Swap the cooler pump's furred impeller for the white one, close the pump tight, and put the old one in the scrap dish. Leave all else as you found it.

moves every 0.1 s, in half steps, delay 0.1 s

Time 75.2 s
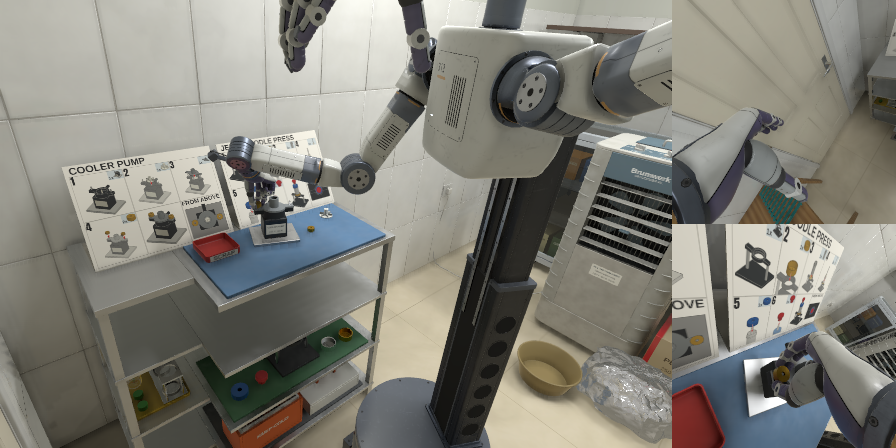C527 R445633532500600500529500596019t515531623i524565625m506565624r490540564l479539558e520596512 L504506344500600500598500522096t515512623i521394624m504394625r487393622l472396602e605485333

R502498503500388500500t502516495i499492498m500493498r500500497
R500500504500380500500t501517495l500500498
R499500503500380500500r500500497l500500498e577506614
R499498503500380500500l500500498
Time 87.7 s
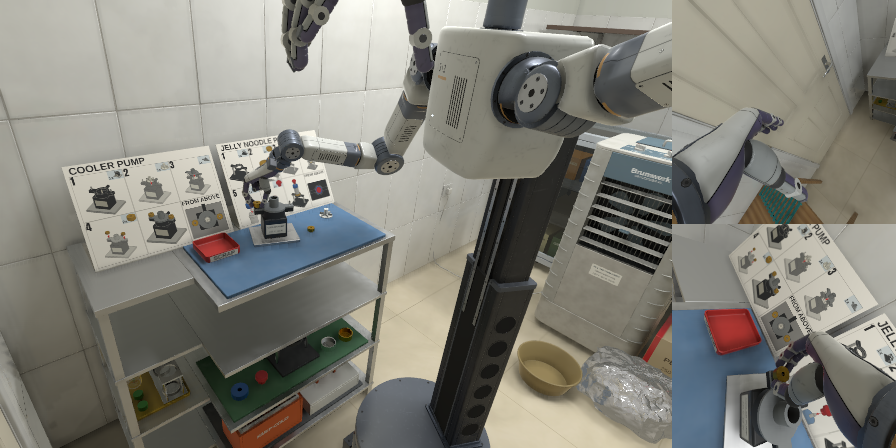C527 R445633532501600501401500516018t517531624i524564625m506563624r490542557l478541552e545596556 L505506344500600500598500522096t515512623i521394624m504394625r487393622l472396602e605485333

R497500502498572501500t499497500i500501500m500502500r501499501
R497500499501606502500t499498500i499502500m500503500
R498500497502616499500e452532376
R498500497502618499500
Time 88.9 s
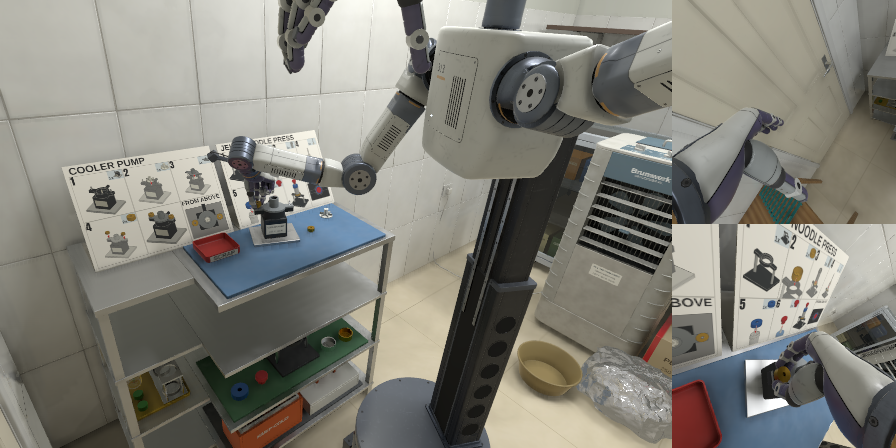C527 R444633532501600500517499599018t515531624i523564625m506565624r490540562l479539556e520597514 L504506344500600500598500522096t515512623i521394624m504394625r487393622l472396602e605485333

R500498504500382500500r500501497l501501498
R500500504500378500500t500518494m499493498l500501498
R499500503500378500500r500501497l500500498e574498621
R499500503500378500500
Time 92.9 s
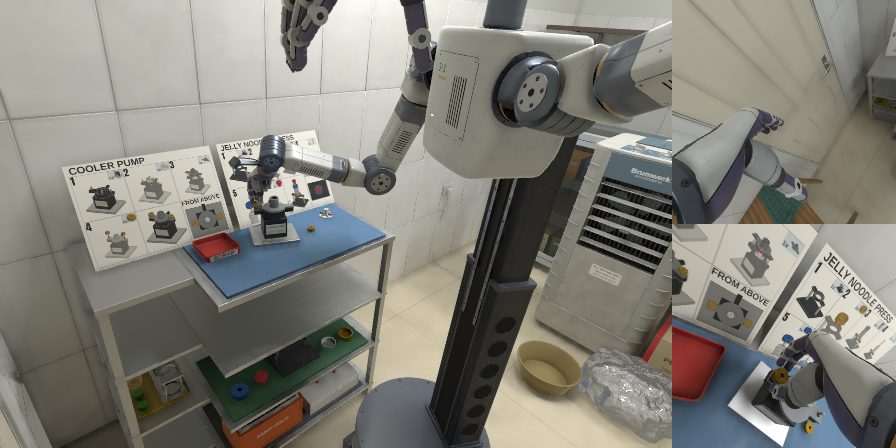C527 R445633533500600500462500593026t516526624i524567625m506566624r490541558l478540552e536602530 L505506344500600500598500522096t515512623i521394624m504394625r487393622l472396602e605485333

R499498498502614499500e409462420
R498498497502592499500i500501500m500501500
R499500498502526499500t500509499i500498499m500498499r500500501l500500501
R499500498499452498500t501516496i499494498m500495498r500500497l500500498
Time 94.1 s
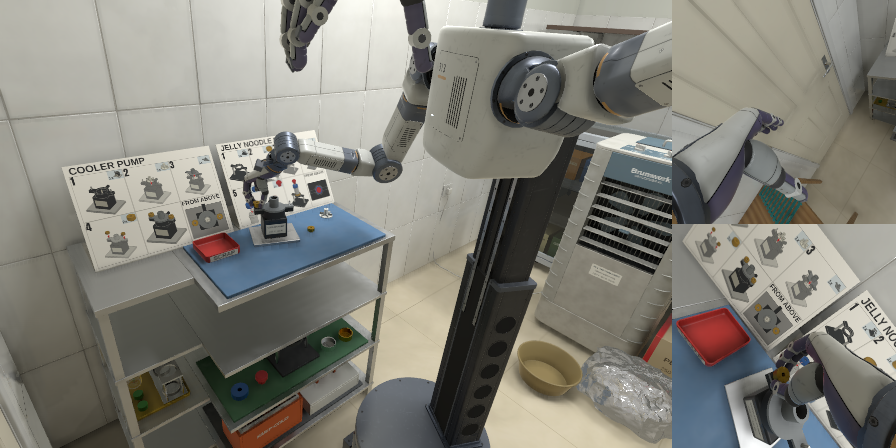C527 R445633532501600501408500540018t518530624i523563624m506563625r491540559l479540554e543599548 L505506344500600500598500522096t515512623i521394624m504394625r487393622l472396602e605485333

R500498504499472503500t499505499i500498500m500498500r500500501l500500501
R498498504498546501500t500498500i500501500m500501500
R497500502498594501500t499496500i500502500m500503500e479544400
R497500499500612500500
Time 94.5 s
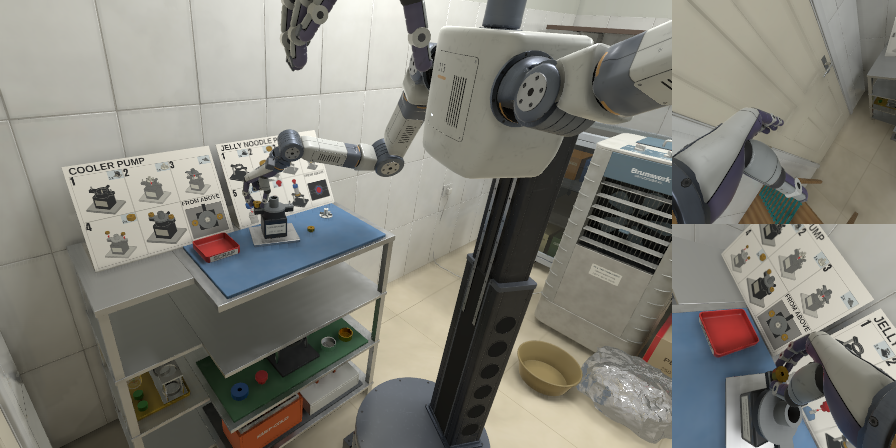C527 R445632533500600500407500536022t518528625i524565625m506564625r491540560l479540554e546597555 L505506344500600500598500522096t515512623i521394624m504394625r487393622l472396602e605485333

R498500497501618502500
R498500497502620499500e430508379
R497500499502618499500
R497498499502620499500t498505500i500498500m500497500r499500506l500499505
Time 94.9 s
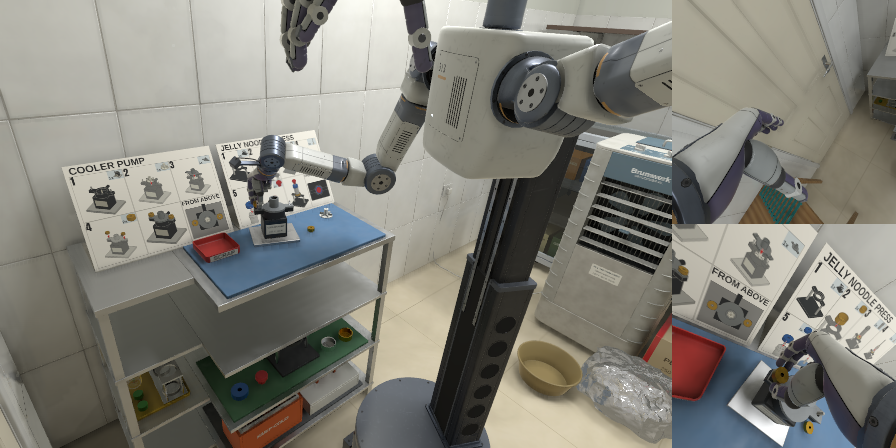C527 R445633533500600500463500593025t517526624i524566625m507567625r491540560l479540554e536602531 L505506344500600500598500522096t515512623i521394624m504394625r487393622l472396602e605485333

R498500497502614499500t499506499i500499500m500498500
R498498497502594499500t500513497i499496499m499495498r500500502l500500502
R499498498501526497500t502518495i499493498m499493497r500500497l501501497e476486489
R499500503500452500500t502518495i499492498m499492497r500500497l501501497
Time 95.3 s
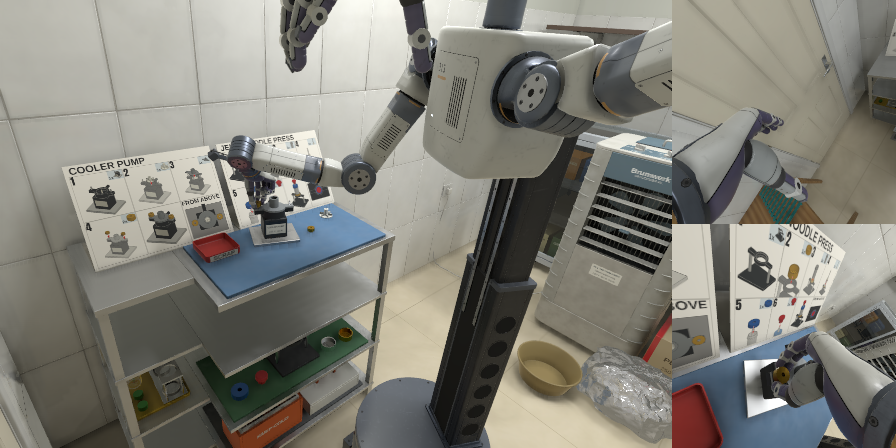C527 R445632532500600500532500595019t515530624i523564625m506565625r490540564l478539558e520596513 L505506344500600500598500522096t515512623i521394624m504394625r487393622l472396602e605485333

R500500504500404500500t502517495i499491498m500490497r500500497l501501498
R502498503500386500500r500500497l501501498
R501498502500380500500t501518494m500493497e583522604
R499500503500380500500t500517494m500494497r500501497l500500498
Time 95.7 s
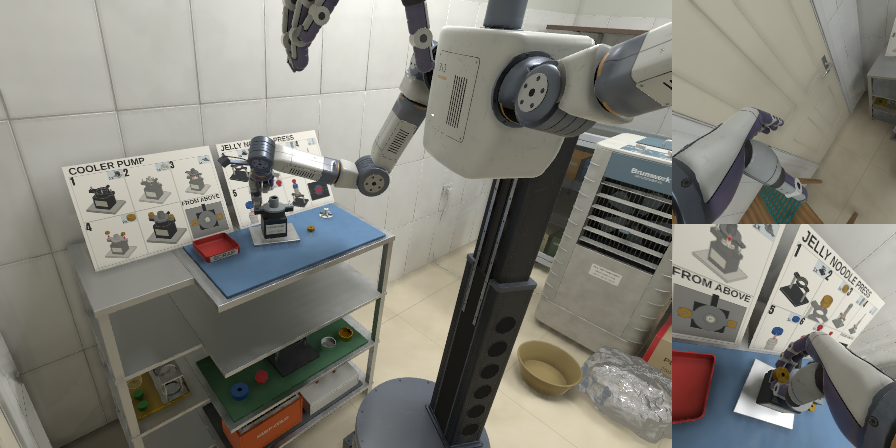C527 R445632532501600500468500595018t516530624i523563625m506562625r490540560l479540555e530601523 L505506344500600500598500522096t515512623i521394624m504394625r487393622l472396602e605485333

R499500503500380500500t499515495i499494498m500495498l500500498
R499498503498378501500t499514496i499495498m500496498r500501498l500500498e556470633
R502498503498384501500r500501498l500501498
R500498504498396501500t499515495i499494498m500495498
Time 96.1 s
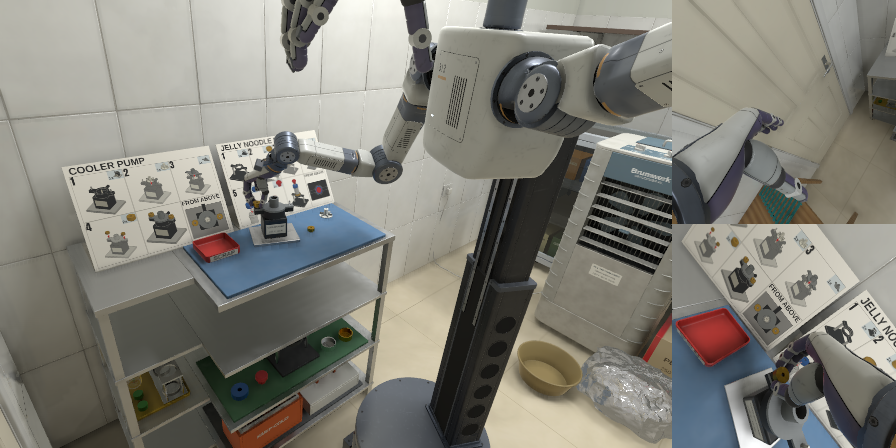C527 R445632532501600501409500541018t516530624i523563625m506563624r490541558l479540552e544600547 L505506344500600500598500522096t515512623i521394624m504394625r487393622l472396602e605485333

R499498503499434503500t498517495i499492498m500494498r499501499
Rm500493497r499501499
R499498503498494501500t498517494i499491497
hold
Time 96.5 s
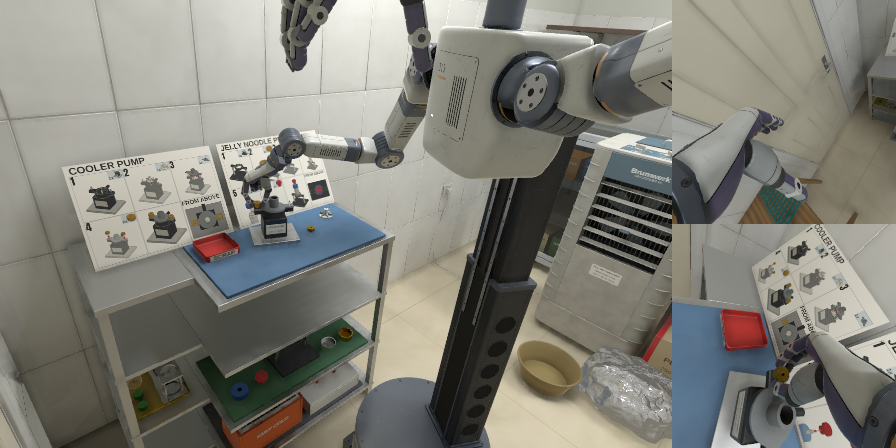C527 R445632532500600501400500503018t516530624i524563625m506563625r490542556l478541551e546593562 L505506344500600500598500522096t515512623i521394624m504394625r487393622l472396602e605485333

Rt498516495i499492497r500501500
hold
R499498503500520500500t499508498i499496499m500497499
R498498501500554500500t500501500i499500500m500500501r500499500
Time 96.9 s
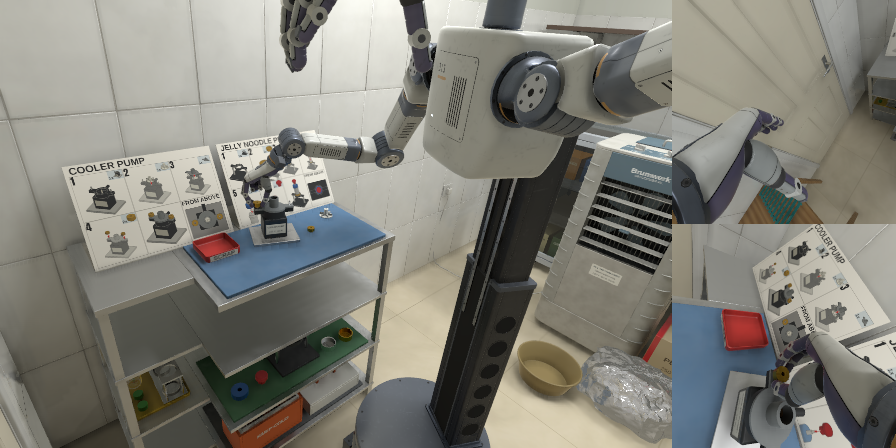C527 R445632532500600500400500504018t516530624i524563625m506563624r490543556l478541551e546592562 L505506344500600500598500522096t515512623i521394624m504394625r487393622l472396602e605485333

R498500501500588500500t500498500i500502500m500502500
R498500501503608501500t500497500i500503500m500503500
R497500499502616499500e451532375
R496500498502618499500m500502500
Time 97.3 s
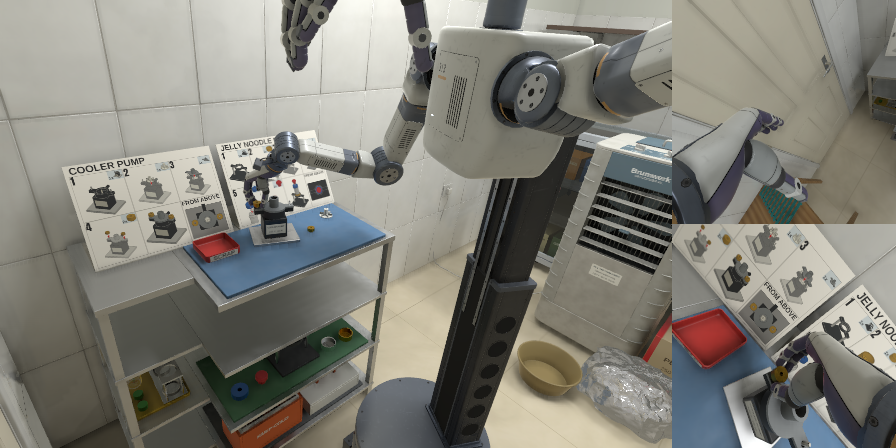C527 R445632533500600500421500562024t515527624i524566625m506566625r490542556l478541551e544600545 L505506344500600500598500522096t515512623i521394624m504394625r487393622l472396602e605485333

R496500498502620499500
R498500497502620499500t501501499e415482393
R498500497502614499500t500503499r500498510l501498508
R497500499502608499500t500509498i499497499m500497499r500499508l501498507
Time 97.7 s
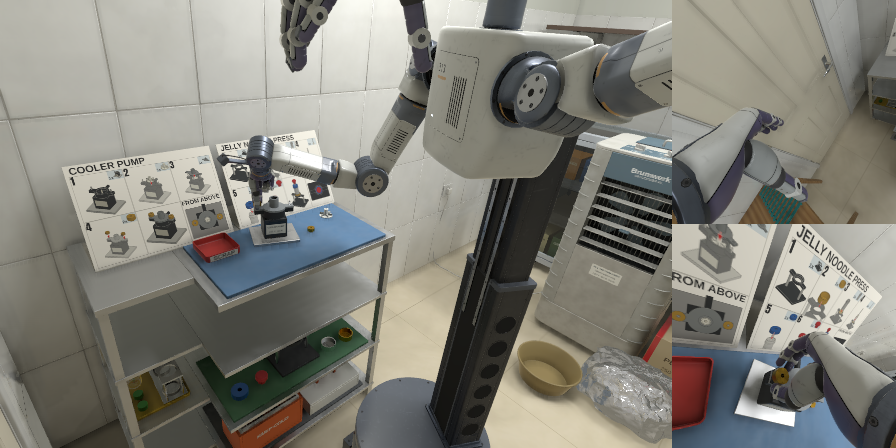C527 R445632533500600500493500600026t515526624i524567625m506567625r490542556l478541551e530601522 L505506344500600500598500522096t515512623i521394624m504394625r487393622l472396602e605485333

R499500498t501516497i499494499m500494498r500500504l500499503
R499498498502488499500t502519495i499492498m500492497r500500497l500500498
R501500502500424500500r500500497e557530552
R502500503500392500500t502516495i499493498m500491497r500500497l501501498
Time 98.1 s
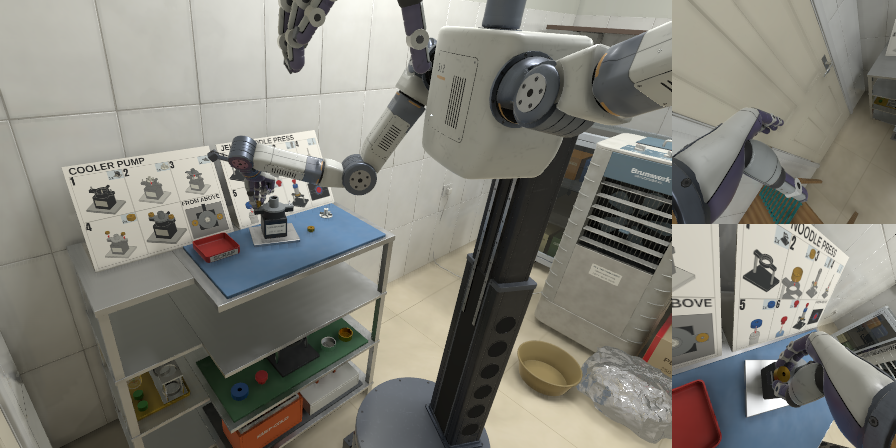C527 R444632532500600501517499599018t515531623i524564624m506565624r490540562l479539556e521597513 L504506344500600500598500522096t515512623i521394624m504394625r487393622l472396602e605485333

R500500504500382500500r500501497l501501498
R500500504500380500500m500493498l501501498e580514611
R499500503500378500500t500517494r500501497l500500498
R499500503500378500500
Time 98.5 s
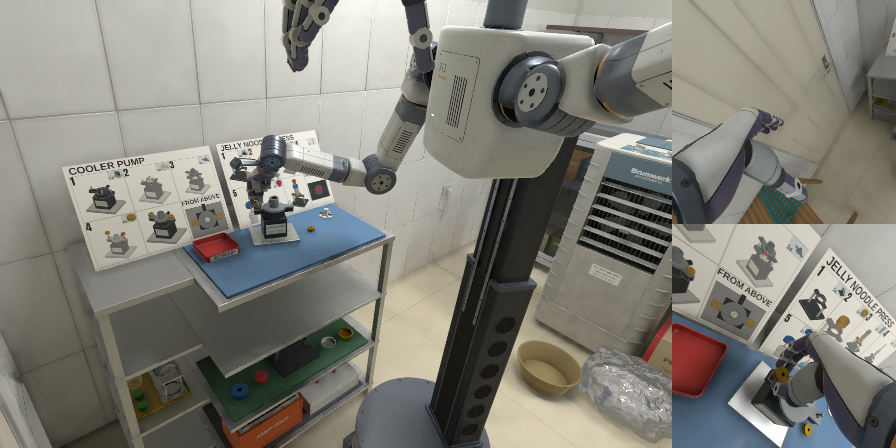C527 R445632532500600501441500581018t517530624i524563624m506563624r490541559l479541553e536602530 L505506344500600500598500522096t515512623i521394624m504394625r487393622l472396602e605485333

R499500503498380501500t499518494l500501498
R499500503498386501500e529448631
R499498503t499509498i499497499m500497499l500501500
R498500504498512501500t500499500i500499500m500499500l500499501
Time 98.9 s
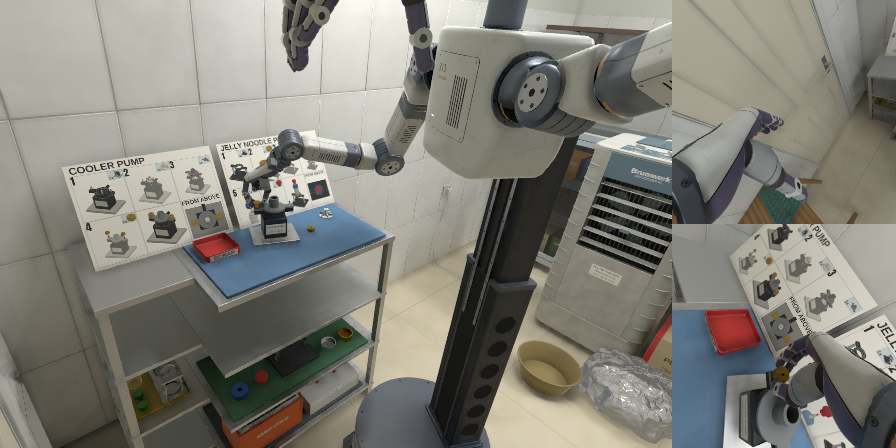C527 R445632532500600501401500515018t517531624i524564624m506563624r490542557l479541551e546596555 L505506344500600500598500522096t515512623i521394624m504394625r487393622l472396602e605485333

R497500502498574501500t500497500i500502500m500502500l500499501
R497500499500606500500
R499500498500616500500
R498500497500618500500i500499500m500501500e438514376
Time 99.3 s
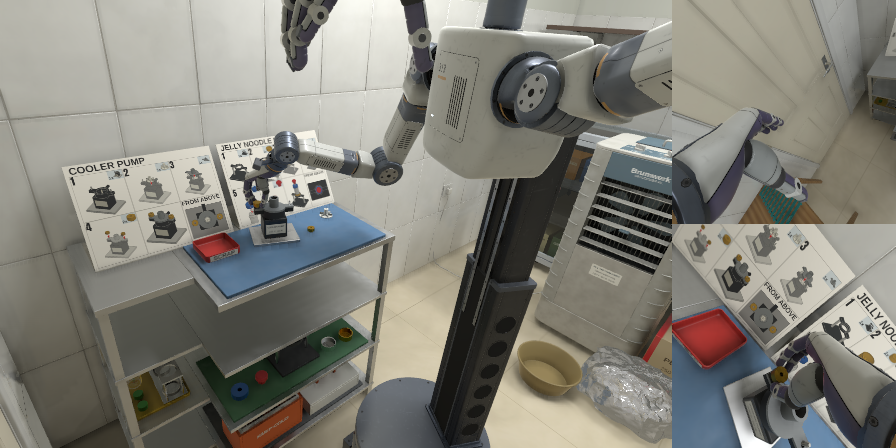C527 R445632533500600500421500561023t517527624i524566625m506565624r490542557l478540552e544601545 L505506344500600500598500522096t515512623i521394624m504394625r487393622l472396602e605485333

R496500498502620499500i500499500
R496500498502620499500
R496500498502616499500t499501500i500502501m500501501r500499509l501499508
R498500497502612499500t499507499i500499500m500498500r500499508l501499506e410456429
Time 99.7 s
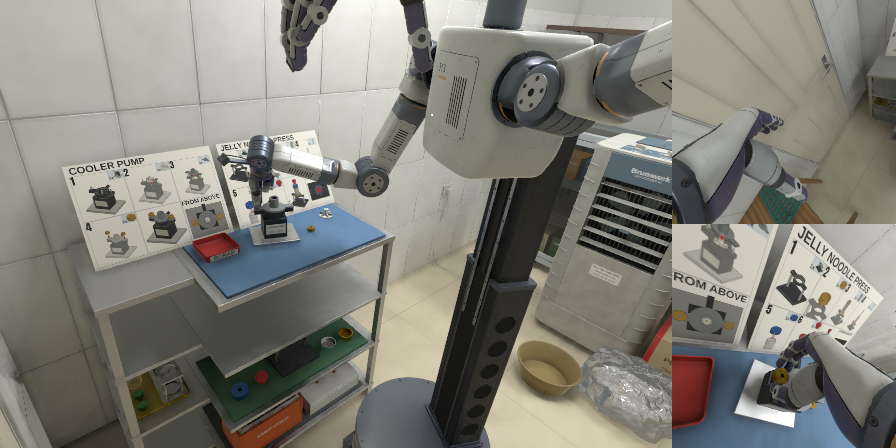C527 R445632533500600499493501600024t516526624i524565625m506565624r490542557l478540552e530601521 L505506344500600500598500522096t515512623i521394624m504394625r487393622l472396602e605485333

Rt500514497i499495499m500495498r500500503l500500503
R500498500502488499500t501519495i499491498m500491497r500500497l500500498
R502500503500424500500i499493498r500500497
R502498503500394500500t502517495i499493498m500491497r500500497l501501498
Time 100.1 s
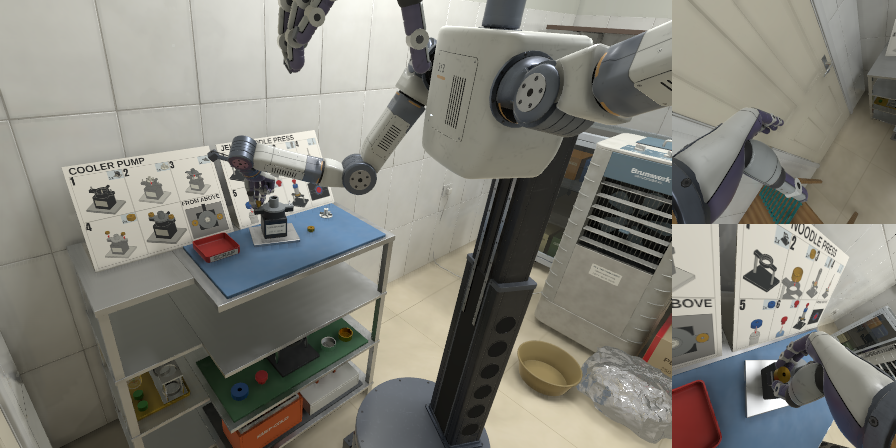C527 R444632532500600500516500599018t515530624i523563625m506564624r490541562l479540556e521597513 L504506344500600500598500522096t515512623i521394624m504394625r487393622l472396602e605485333

R502498503500384500500r500500497l501501498e581526605
R499500503500378500500t500518494l501501498
R499500503500378500500r500501497l500500498e570494629
R499500503500380500500
